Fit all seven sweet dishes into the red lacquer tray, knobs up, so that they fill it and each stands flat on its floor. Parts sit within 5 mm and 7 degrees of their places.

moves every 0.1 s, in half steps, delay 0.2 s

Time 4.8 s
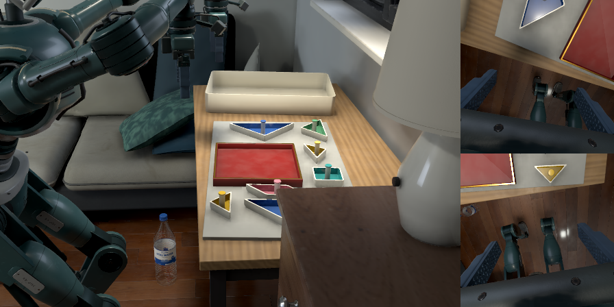C525 R473600554500600500517500401110e456557482 L490606651500600500517500401110e422562680

hold
B503502498
B512506494
B524511489
B535515484
B545520480
B551523477
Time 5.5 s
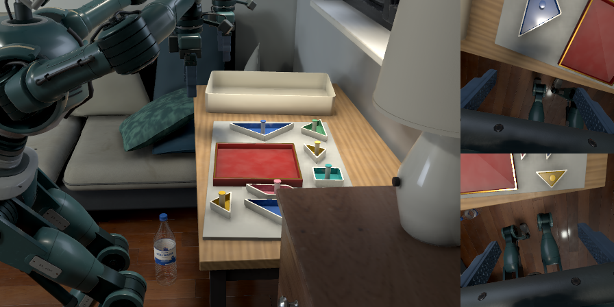C525 R481600556500600500513500401110e461557485 L501606653500600500514500401110e434562684

B555525475
B557525474
B556524474
B552522476
B545520479
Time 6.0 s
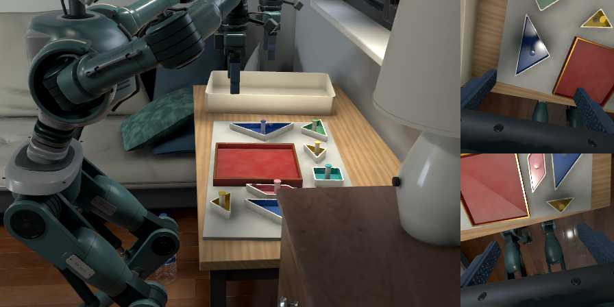C525 R508600563500600500504500400110e481557494 L537606658500600500504500400110e473562695

B536517483
B526512487
B515507492
hold
hold
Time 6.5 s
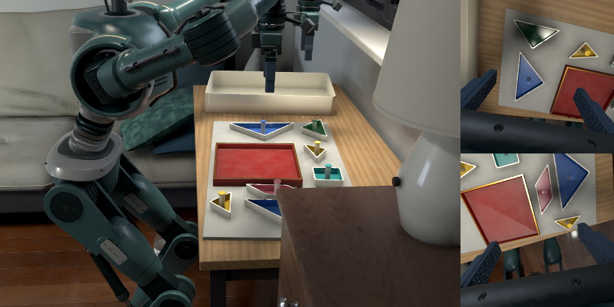C525 R524600566499600500498500400110e493557498 L559607658499600500498500400110e497563699

hold
hold
hold
hold
R502508496500504500460 L494510500500508500460
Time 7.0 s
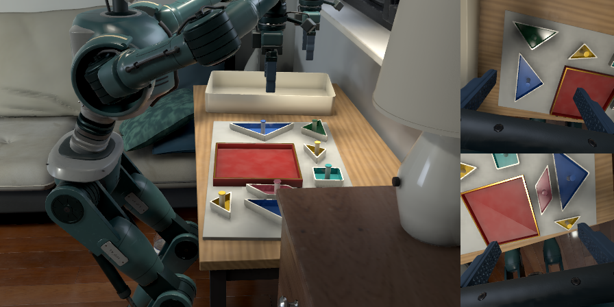C525 R524600565500600500498500400110e493557498 L559606658500600500498500400110e497562699

R503520488500508500460 L486524501500518500460
R508544473500518500460 L470550504500536500460
R514568459500530500460 L452574505500556500460
R517582451500536500460 L444588505500568500460
R519588449500538500464 L442592505500572500460e472538542
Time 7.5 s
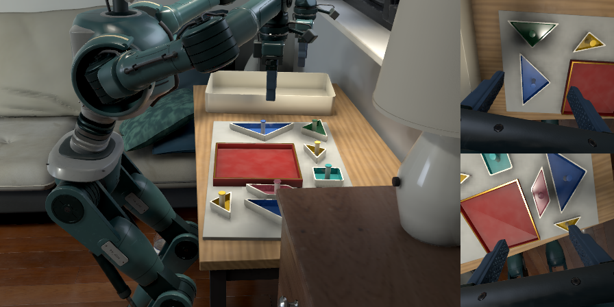C525 R526609560500600500484500401076e492562493 L552617659500600500471500404081e494568706

R519590447500540500500 L440594506500572500468e470534538
R517588447500540500500e482536469 L440594504500572500500
R517588447498540500500e484534473 L442596503500572500500
R519588447498540498500e487536477 L444594505500570500500
R519590447500538498500e487534481 L450584505500560502500
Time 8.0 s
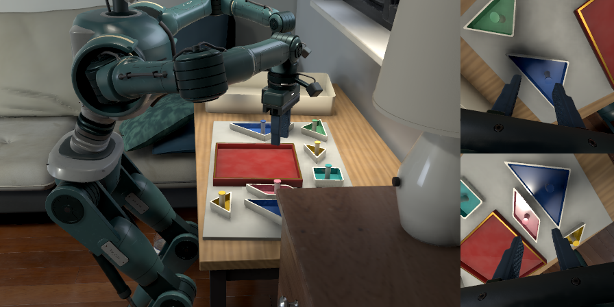C525 R531634546499600500448500414040e488573484 L536643660501600500417501445040e487578716

R517588449500536500500e487538481 L460570504500546502500
R514576457500530500500e493532488 L478546501500526500500
R510564469500524498500 L492526500500510500500
R505540484500514498500 L500510500
R502522494
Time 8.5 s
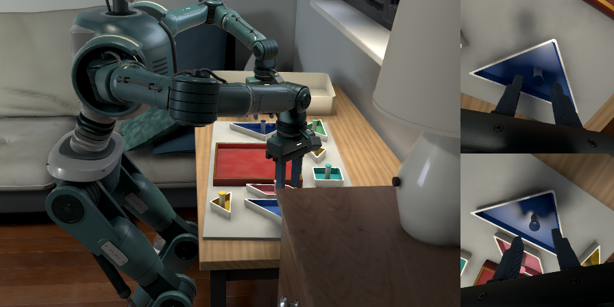C525 R535656534500600500424500435040e485582480 L527659661500600500402500478040e484584719

hold
R500502500
hold
L500500500
R500500502
R498506508
R499514512
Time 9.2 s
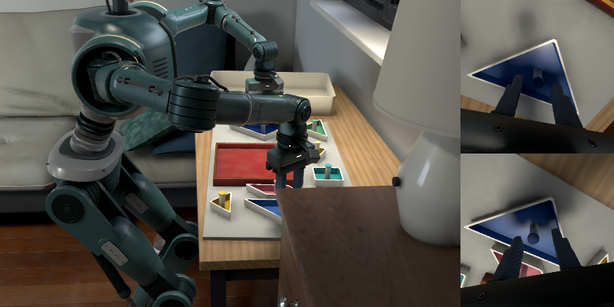C525 R535659533500600500423500436040e485583480 L528660661500600500402500478040e484584718

R499520510
R500518506
R500514504
R500510502
hold
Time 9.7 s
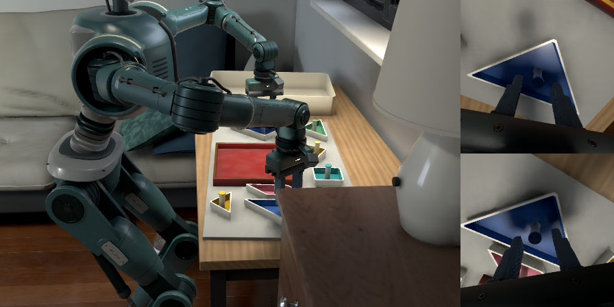C525 R535663535500600500423500436040e487585482 L528660661500600500402500478040e484584718

hold
R500500500500500500460
hold
hold
hold
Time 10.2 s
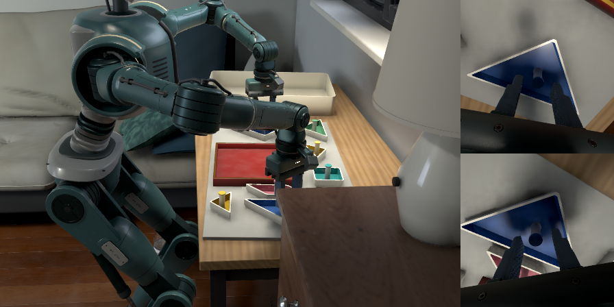C525 R535664535500600500423500436031e487585482 L528660661500600500402500478040e484584718

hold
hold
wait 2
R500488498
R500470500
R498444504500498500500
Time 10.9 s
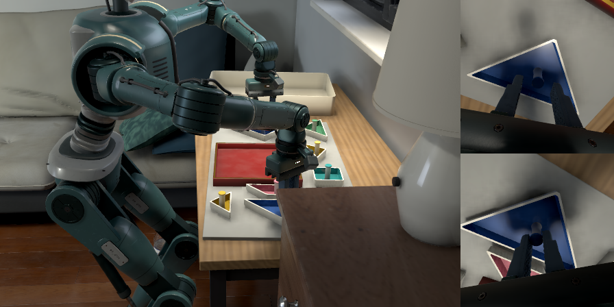C525 R535663535500600500423500436016e487585482 L528660661500600500402500478040e484585718

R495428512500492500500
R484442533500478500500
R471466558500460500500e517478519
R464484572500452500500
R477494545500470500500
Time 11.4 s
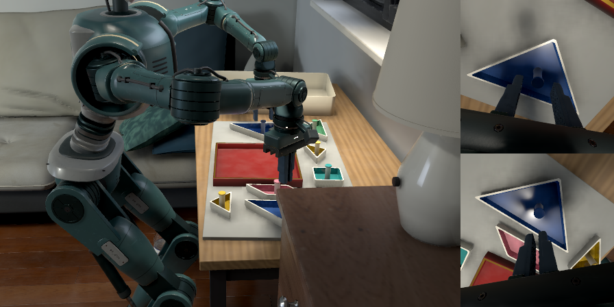C525 R531649542500600500435500424000e488579483 L528660661500600500402500478040e484585718

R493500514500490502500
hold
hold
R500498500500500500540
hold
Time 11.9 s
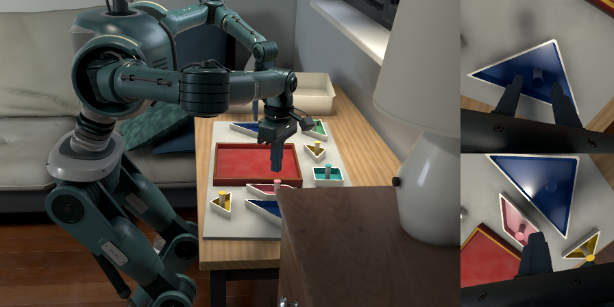C525 R528648548500600500446500416000e490578485 L528660661500600500402500478040e484585718

R500498500
R500500498
R504504492500506500500
R509510481500514500500
R518520461500528500500
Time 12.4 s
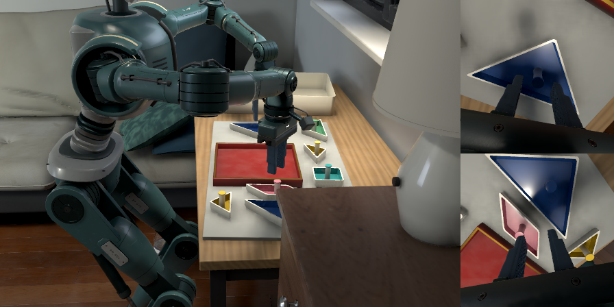C525 R528648547500600500445500417039e490578485 L528660661500600500402500478040e484585718

R525530442500538500500
R523534443500538500500
R517530455500532500500
R511520475500518498500
R506510492500506498500
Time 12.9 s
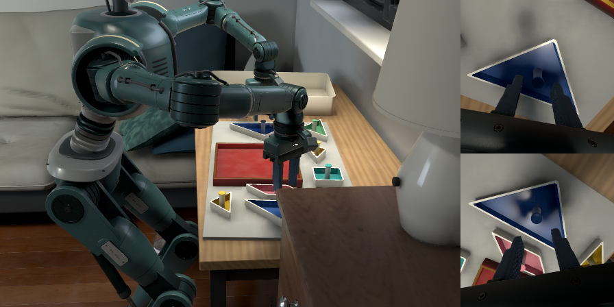C525 R534655535499600500422500437040e486582480 L528660661500600500402500478040e484585718

hold
hold
hold
R500512500
R500522500
R502526500
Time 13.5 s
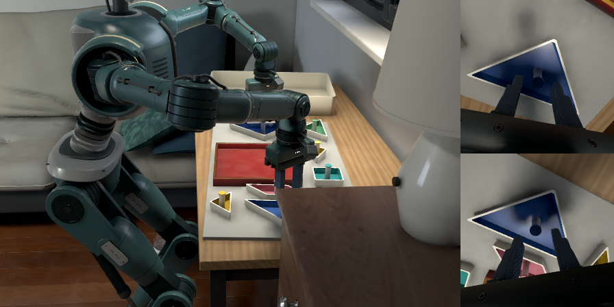C525 R535657534500600500421501439040e485583480 L528660661500600500402500478040e484585718

R502524500
R500520500
R500514500
R500508500
hold
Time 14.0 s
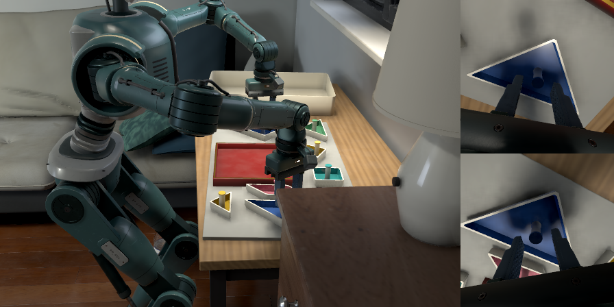C525 R535663534500600500421500439040e486586481 L528660661500600500402500478040e484585718

hold
R500498500498500500460
hold
R500500500500500500500
hold
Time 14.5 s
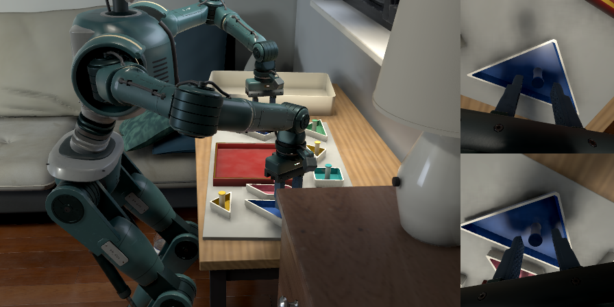C525 R535664534500600500421500439033e487586481 L528660661500600500402500478040e484585718

hold
hold
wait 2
R500488500
R500472502
R498446508500496500500e494472496
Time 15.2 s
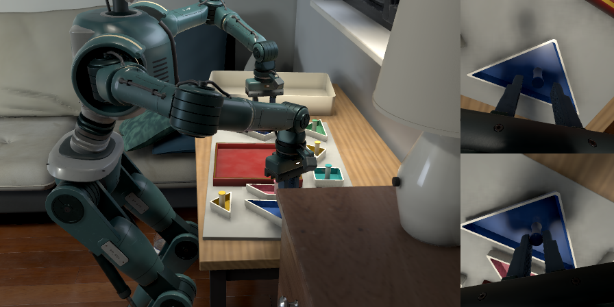C525 R535664534500600500421500439016e486586481 L528660661500600500402500478040e484585718

R491430519500488500500e496466500
R479438545500470500500e507472510
R466460570500452502500e521478523
R461480584500442500500
R455494591500438500500
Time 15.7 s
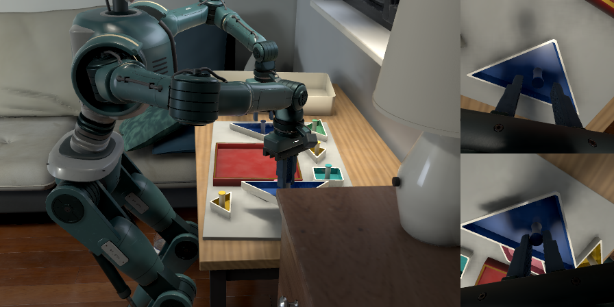C525 R531650541500600500432500427016e488579483 L527660661500600500402500478040e484585718

R453502593500436502500
R453502595502436502500
R453502595502436500500
R455500593500436500500e546492569
R453500593500436500500e545492580
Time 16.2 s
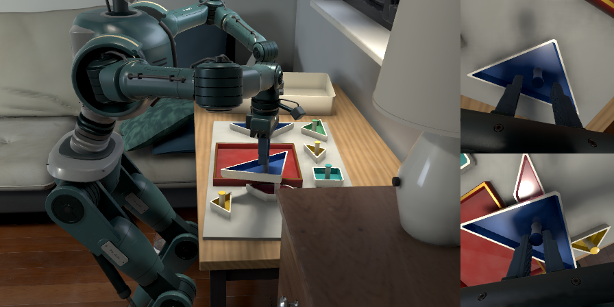C525 R519649566500600500485500401016e500578497 L528660661500600500402500478040e484585718

R453502593500438500500e541498582
R453506591500438500500e537506588
R457514587500440500500e531510588
R464526572500450502500e523514579
R473536554502462502500e515522557
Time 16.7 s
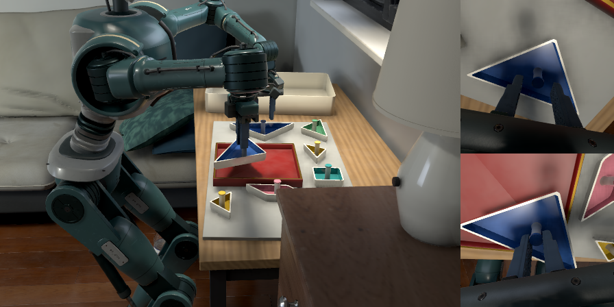C525 R506650591500600499545499411016e511578521 L528660661500600500402500478040e484584718

R486530531502478500500
R497518510
R498508502
hold
hold
